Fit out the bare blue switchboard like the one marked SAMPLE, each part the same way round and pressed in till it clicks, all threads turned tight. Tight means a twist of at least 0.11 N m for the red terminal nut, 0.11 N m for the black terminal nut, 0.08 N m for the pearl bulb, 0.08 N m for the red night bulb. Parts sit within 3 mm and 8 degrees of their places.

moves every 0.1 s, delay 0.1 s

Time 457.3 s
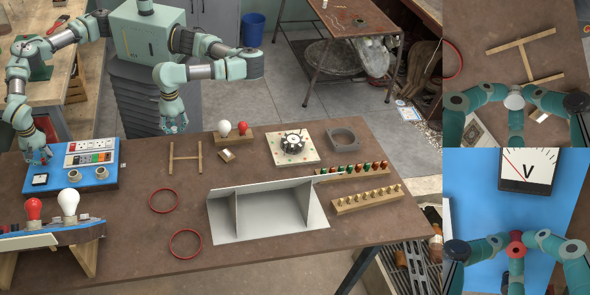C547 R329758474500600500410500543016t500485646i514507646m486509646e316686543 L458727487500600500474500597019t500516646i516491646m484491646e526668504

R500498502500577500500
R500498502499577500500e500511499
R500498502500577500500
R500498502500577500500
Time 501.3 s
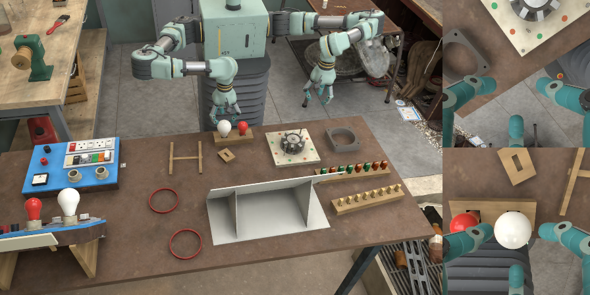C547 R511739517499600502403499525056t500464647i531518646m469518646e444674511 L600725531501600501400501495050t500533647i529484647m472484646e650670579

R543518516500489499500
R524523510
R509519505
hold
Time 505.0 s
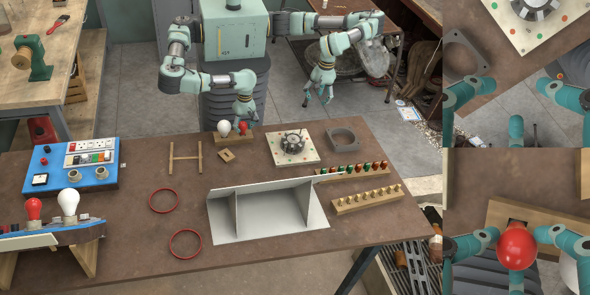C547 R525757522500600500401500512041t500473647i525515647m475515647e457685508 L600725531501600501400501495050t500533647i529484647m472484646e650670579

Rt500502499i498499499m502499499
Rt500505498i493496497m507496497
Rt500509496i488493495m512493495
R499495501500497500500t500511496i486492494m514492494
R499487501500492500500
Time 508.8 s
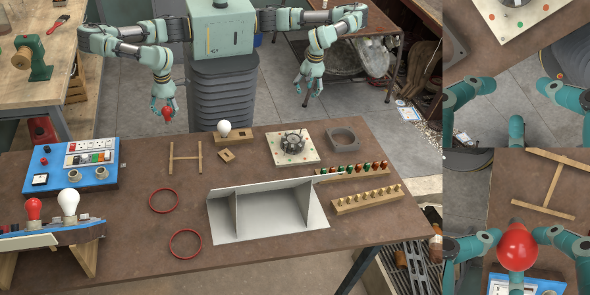C547 R445727510500600500484500401037t500475646i524514646m476514646e379666537 L586725547501600501401501484050t500533647i529484647m472484646e631669599

B474444544
B476448540
Ri487493495m513494495 B479455535
R502499500 B484465527
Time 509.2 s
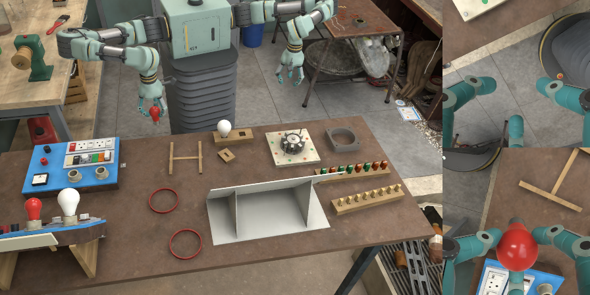C547 R435727509500600500496500400037t500475646i524514646m477514646e367665527 L571725562501600501404501473050t500533647i529484647m472484646e609670620

B489477518
hold
hold
hold
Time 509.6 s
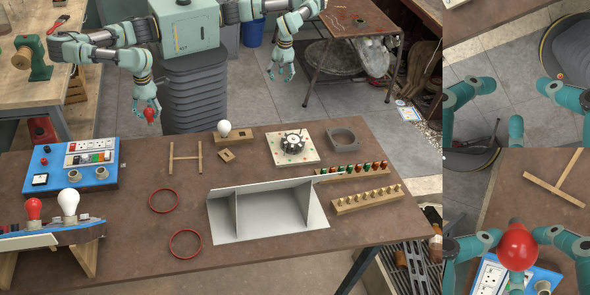C547 R432727508500600500499500400037t500475646i524514646m477514646e365665524 L566725566501600502405501470050t500533647i529484647m472484646e603670626

hold
hold
hold
hold
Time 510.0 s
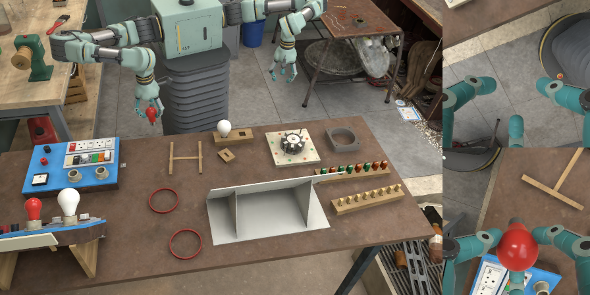C547 R433727508500600500500500400037t500475646i524514646m477514646e364665525 L567725566500600501405501470050t500533647i529484647m472484646e603670625

hold
hold
hold
hold
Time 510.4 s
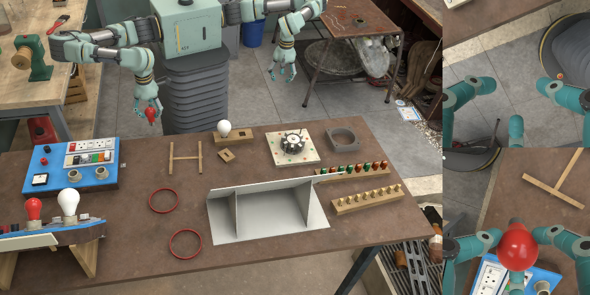C547 R433727508500600500500500400037t500475646i524514646m477514646e364665525 L567725566500600502405501470050t500533647i529484647m472484646e603670625

hold
R487499492500504500500
R474500482500509500500
R458501470500514500500
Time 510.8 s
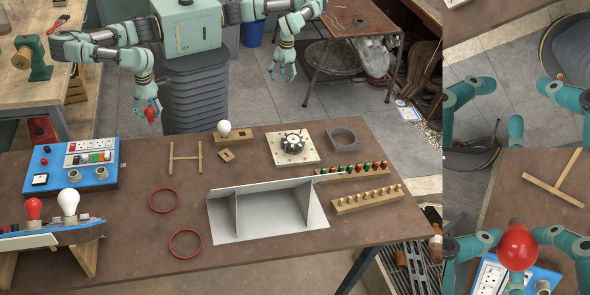C547 R430727506500600500496500400037t500475646i524514646m477514646e362666526 L567725566500600502405501470050t500533647i529484647m472484646e603670625

R447502462500518500500
R439502456500520500500
R436502454500522500500i486494495
R435502453499522500500
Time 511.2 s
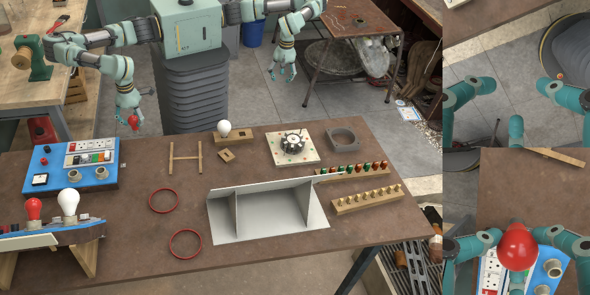C547 R413728494501600501477501403037t500475646i524514646m477514646e354670532 L567725566500600501405501470050t500533647i529484647m472484646e603670625

R435502453499522501500
R435502453499522501500
R435502453500522501500
R435502453500522501500
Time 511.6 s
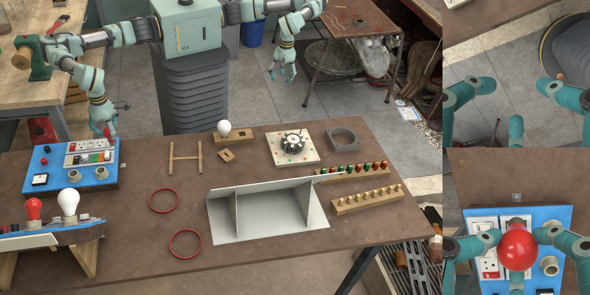C547 R393729479501600500454501411037t500475646i524514646m477514646e350673535 L567725566500600501405501470050t500533647i529484647m472484646e603670625

R436502454500522501500
R438503455499522501500
R441505457499521501500
R450511464499519501500
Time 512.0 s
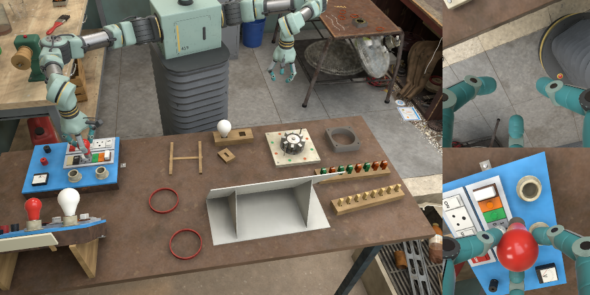C547 R373730464501600501435501424037t500475646i524514646m477514646e353674532 L567725566500600502405501470050t500533647i529484647m472484646e603670625

R462518473499516501500
R478520484499511501500
R489518492
hold
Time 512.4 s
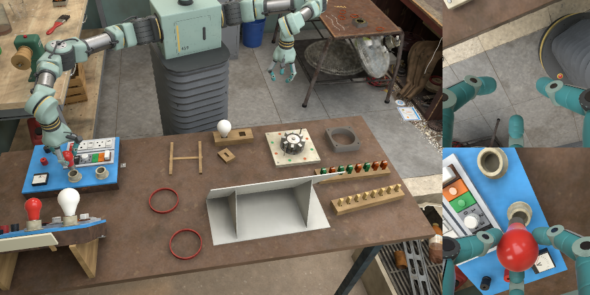C547 R364736457500600501425501434037t500475646i524514646m477514646e357676528 L567725566500600502405501470050t500533647i529484647m472484646e603670625

R499505500499501500500
hold
hold
hold
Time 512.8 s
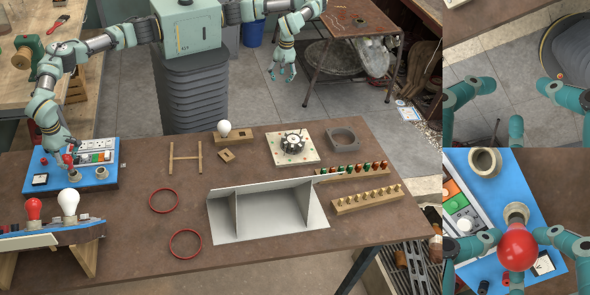C547 R363738457500600500424500435037t500475646i524514646m477514646e357677528 L567725566500600502405501470050t500533647i529484647m472484646e603670625

R501498502
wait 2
R501498502
R502499502
hold
R503500502
R502502502
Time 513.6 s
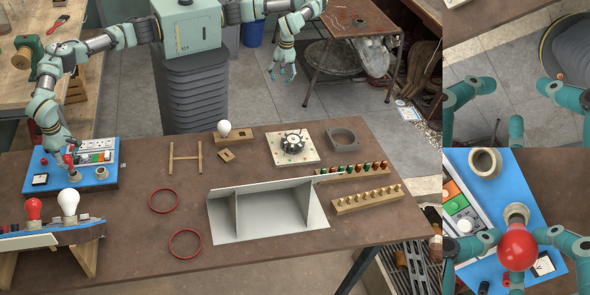C547 R364738457500600500424500435037t500475646i524514646m477514646e356677528 L567725566500600502405501470050t500533647i529484647m472484646e603670625

R502504502
R501506502
R501508502
R500509501
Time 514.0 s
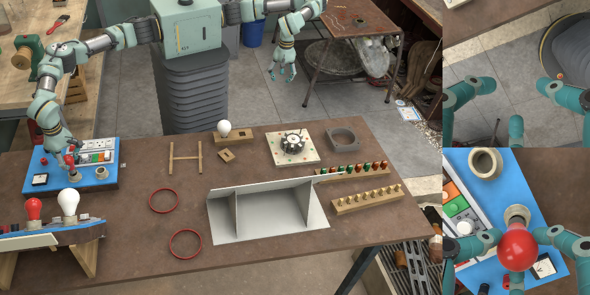C547 R364740457500600500424500435037t500475646i524514646m477514646e356678528 L567725566500600502405501470050t500533647i529484647m472484646e603670625

R500509501
R500508501
R501507502
hold
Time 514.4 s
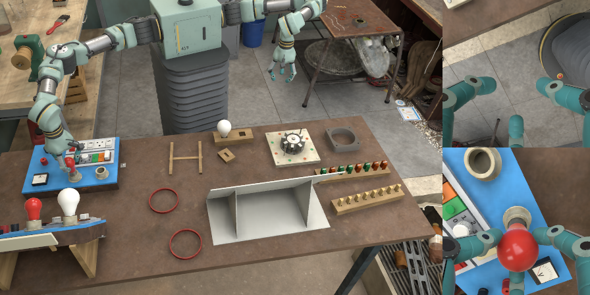C547 R364743457500600500424500435037t500475646i524514646m477514646e356680527 L567725566500600502405501470050t500533647i529484647m472484646e603670625

R501501502
hold
hold
hold
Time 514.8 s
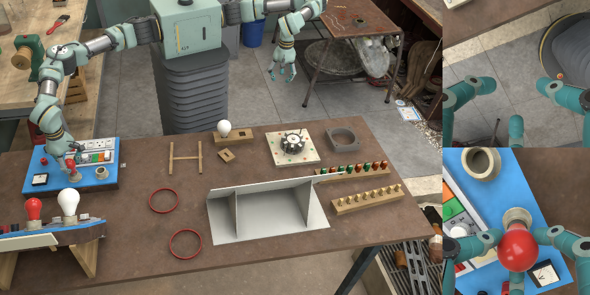C547 R364744457500600500424500435037t500476646i523515646m476515646e356680528 L567725566500600502405501470050t500533647i529484647m472484646e603670625

R501498501500523500500t500508497i487493495
R500498501500547500500t500507497i488493495m512494495e505497495
R500498500500567500500m512494496
R500498500500576500500i489493496
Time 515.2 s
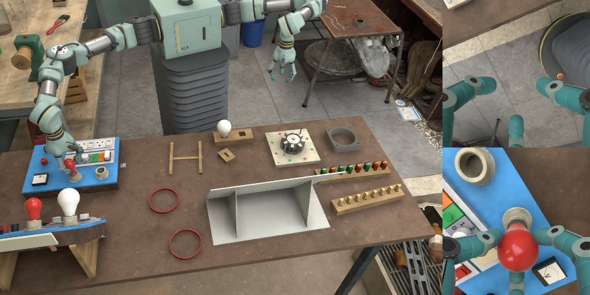C547 R364744457500600500410500457037t500475646i523514646m476514646e356679527 L567725566500600502405501470050t500533647i529484647m472484646e603670625

R500498501500579500500i489494496
R500498501500580501500t500507498m512495496
R500498501500581500500
R500498501500581500500
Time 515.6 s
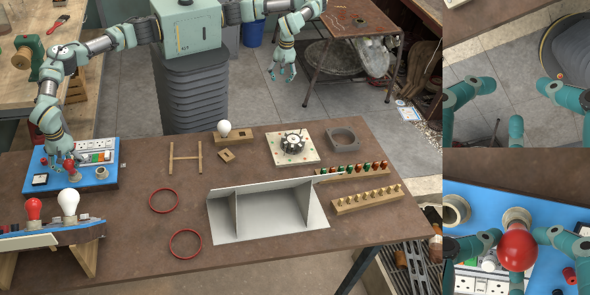C547 R364744457500600500407500538038t500475646i524514646m476514646e357680527 L567725566500600502405501470050t500533647i529484647m472484646e603670625

R500498502499581500500
R500498502499581500500
R500498502500581500500
R501498502500581500500
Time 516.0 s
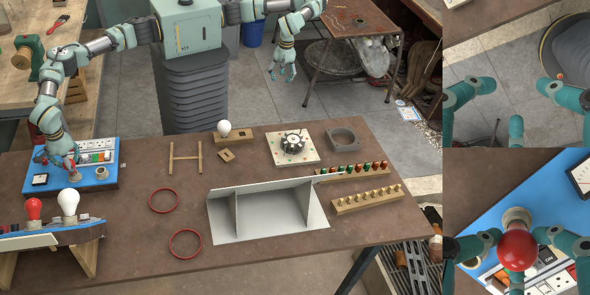C547 R364745457500600500468500595038t500475646i524514646m477514646e356682527 L567725566500600502405501470050t500533647i529484647m472484646e603670625

R501498502500581500500t500507497i488495496m510495496
R501498502500581500500
R501498502500581500500
R501498502500581500500
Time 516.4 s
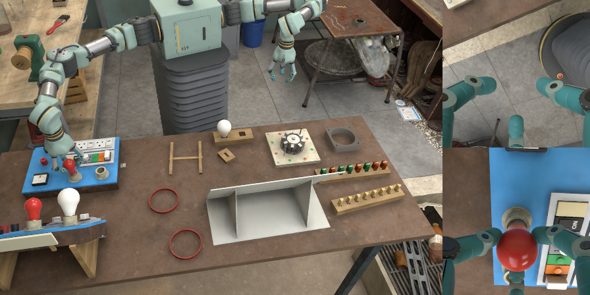C547 R364745457500600500551500586038t500474646i524513646m477514646e356683527 L567725566500600502405501470050t500533647i529484647m472484646e603670625

R501498502500580500500
R501498502500580500500
R501498502499580500500
R502498502499581500500
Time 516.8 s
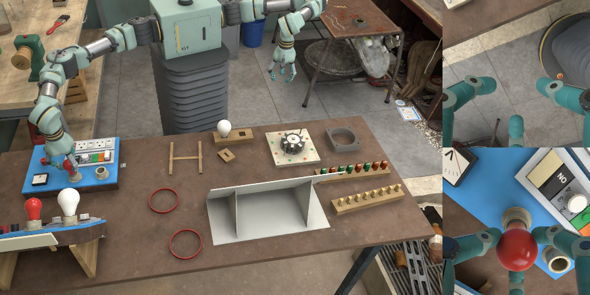C547 R363745457500600500598500518038t500474646i524513646m477514646e356684527 L567725566500600502405501470050t500533647i529484647m472484646e603670625

R502498502500581500500
R502498502500581500500
R501498501500581500500e504500498
R502498501500581500500
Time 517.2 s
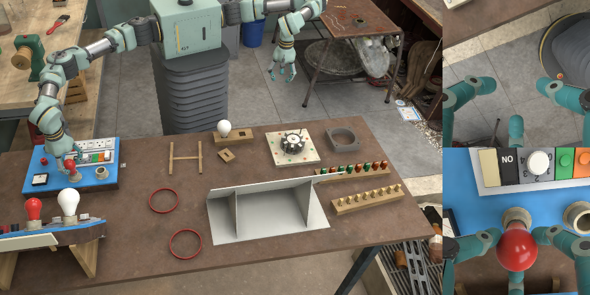C547 R363745457500600500578500437038t500474646i524513646m476513646e356686527 L567725566500600502405501470050t500533647i529484647m472484646e603670625

R501498501499581500500
R501498501499577500500
R501498501499557500500
hold
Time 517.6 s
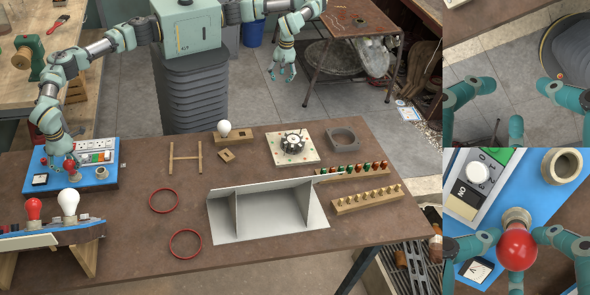C547 R364745457500600500505500400038t500474646i523513646m476513646e356686527 L567725566500600502405501470050t500533647i529484647m472484646e603670625

R501497501500515500500
hold
hold
hold
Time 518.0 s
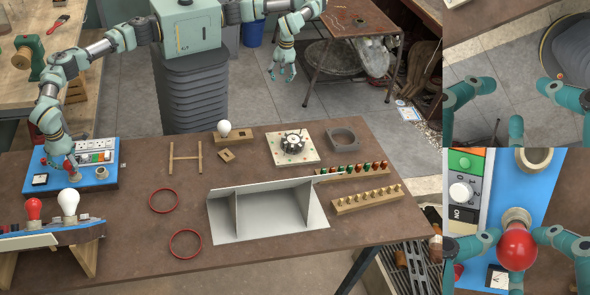C547 R364745457500600500485500401038t500474646i523513646m476513646e356686527 L567725566500600502405501470050t500533647i529484647m472484646e603670625

R501496501t500506498i492497497m508497497
R501495501499498500500t500502499i497499499m503499499
R501495501499497500500t500499500i501500500m499500500
R501495501499493500500t500498500i502501500m498501500
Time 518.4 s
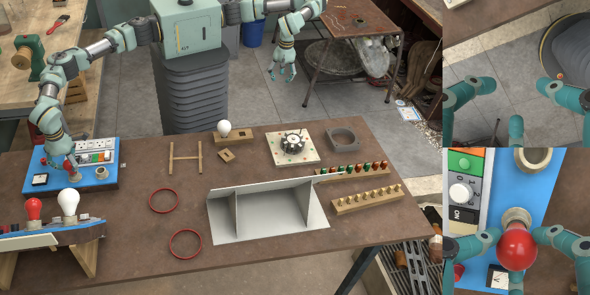C547 R364745457500600500485500401040t500473646i524514646m475513646e355686527 L567725566500600502405501470050t500533647i529484647m472484646e603670625

R501495501500476501500t500497500i503502500m498502500
R501496502500456501500t500497500i503502500m498502500
R501498501500438501500
R500499501500429500500t500498500
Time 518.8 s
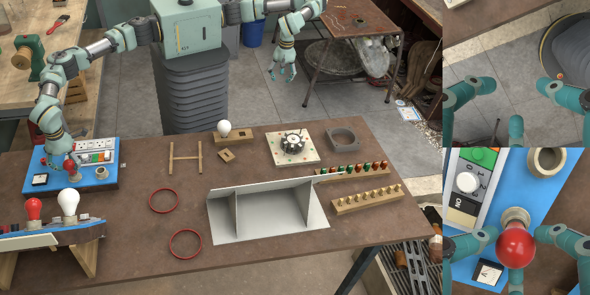C547 R364744457500600500521500402047t500469647i527516646m472515646e356686527 L567725566500600502405501470050t500533647i529484647m472484646e603670625

R500499501501424500500
R500498502501423500500t500499500
R501498502500422500500t500499500i501501500m500501500
R500498502500422500500
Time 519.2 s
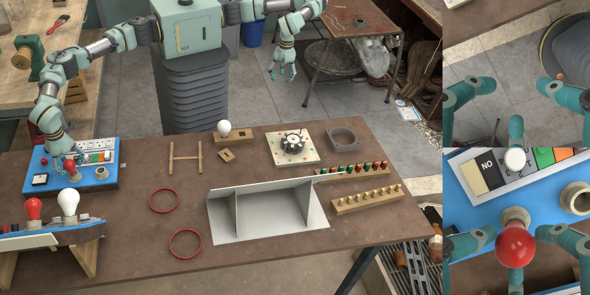C547 R364744457500600500585500448048t500468647i528516646m472516647e356685527 L567725566500600502405501470050t500533647i529484647m472484646e603670625

R500498502500422501500
R500498501500422501500
R501498501500421500500
R501498501500421500500
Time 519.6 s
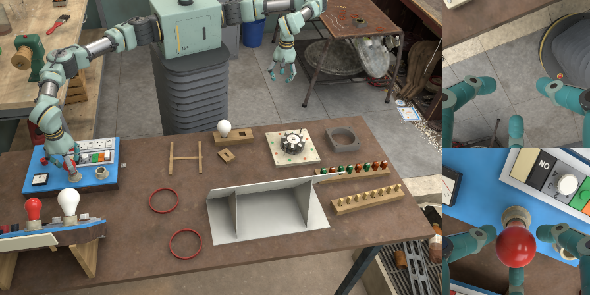C547 R364744457500600500596500528050t500467647i528517646m472516647e356684527 L567725566500600502405501470050t500533647i529484647m472484646e603670625

R501498502500421500500
R500498502500422500500
R500498502500422500500
R500498502500422501500
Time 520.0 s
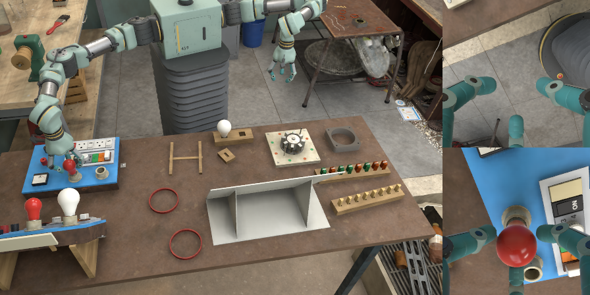C547 R364744457500600500544500590050t500467647i528517646m472517647e356683527 L567725566500600502405501470050t500533647i529484647m472484646e603670625

R501498501500422500500
R501498501500422500500
R500498501500422500500e504495497
R500498502500421500500
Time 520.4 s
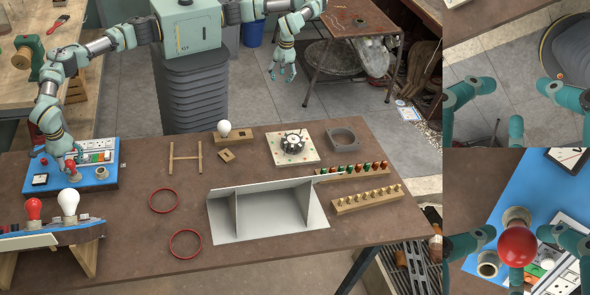C547 R364744457500600500463500593050t500467647i528517646m472517647e356682527 L567725566500600502405501470050t500533647i529484647m472484646e603670625

R500499502500421500500
R500498502500421500500
R500498502500422500500
R500498501500422501500
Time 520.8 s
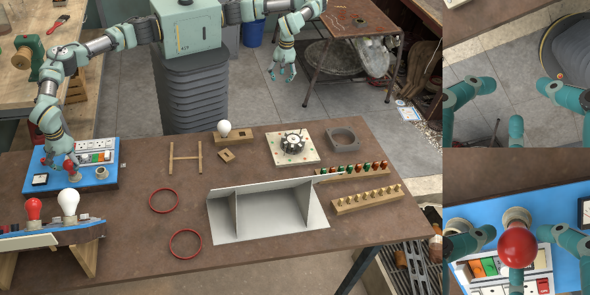C547 R364744457500600500406500535050t500467647i528517646m472517647e356681527 L567725566500600502405501470050t500533647i529484647m472484646e603670625

R501498501500422500500
R501498501500422500500
R501498502500422500500
R500498502500425500500
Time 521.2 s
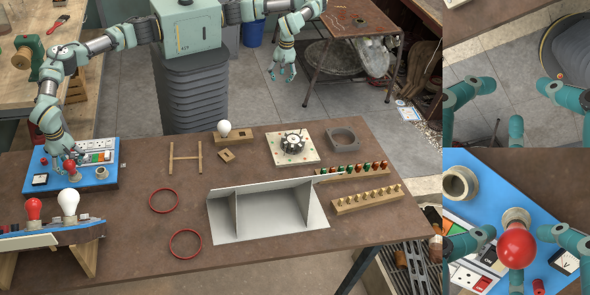C547 R364744457500600500411500454050t500467647i528517646m472517647e356680527 L567725566500600502405501470050t500533647i529484647m472484646e603670625

R500499502500445500500
R500498502500467500500
hold
R501498501
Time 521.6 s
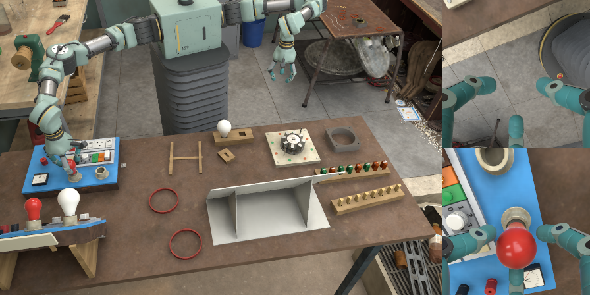C547 R364744457500600500442500418050t500467647i528517646m472516647e356679527 L567725566500600502405501470050t500533647i529484647m472484646e603670625

hold
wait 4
R501498502
R502497503
hold
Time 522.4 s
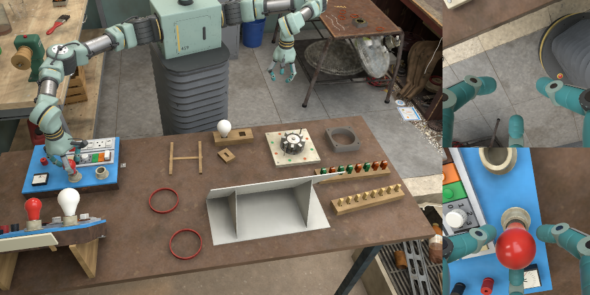C547 R364744457500600500443500418050t500467647i528517646m472516647e356679527 L567725566500600502405501470050t500533647i529484647m472484646e603670625

hold
hold
R500499502500501500500t500503500i498499500m502499500
R500500502t500505500i496498500m504497500
R500500501500502500500t500505500
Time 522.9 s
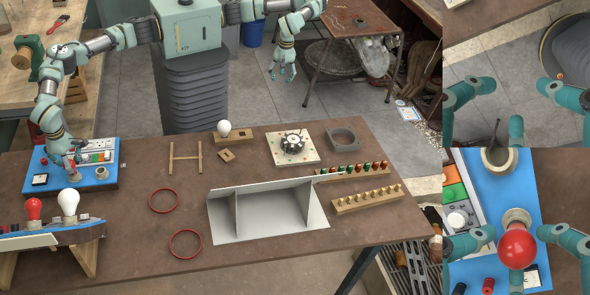C547 R364744457500600500443500418048t500469647i528516646m472516647e356679527 L567725566500600502405501470050t500533647i529484647m472484646e603670625

R501499501500502500500t500505500i496498500m499500500
R501499501500502500500t500505500i496498500m499500500
R501498502500506500500t500502500i496498500
R500499502500523500500i500499500m502499500
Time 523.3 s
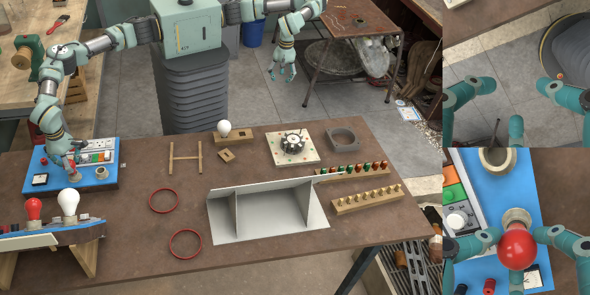C547 R364744457500600500441500419041t500474647i524514647m472516647e356679527 L567725566500600502405501470050t500533647i529484647m472484646e603670625

R499499501500543500500t500504498i496497498m507496498
R498499501500561500500t500508497i492495496m511493496e504500497
R498499501500571500500i490495496
R499498502500575500500t500508497i489496496m510493496
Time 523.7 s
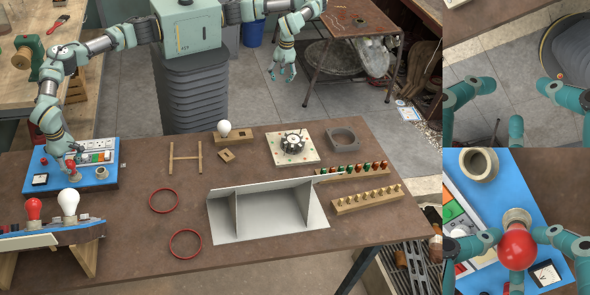C547 R364745457500600500412500452039t500474646i524513646m474516646e357680527 L567725566500600502405501470050t500533647i529484647m472484646e603670625

R499498502499577500500t500509497m510493496
R499498502499578501500
R499498503500579500500
R500498503500579500500
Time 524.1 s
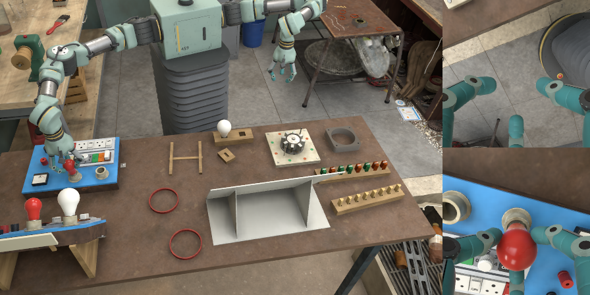C547 R364745456500600500405500531039t500475646i524513646m475515646e356681527 L567725566500600502405501470050t500533647i529484647m472484646e603670625

R500498503500579500500
R500498503500579500500
R501498503500578500500
R501498503500578500500
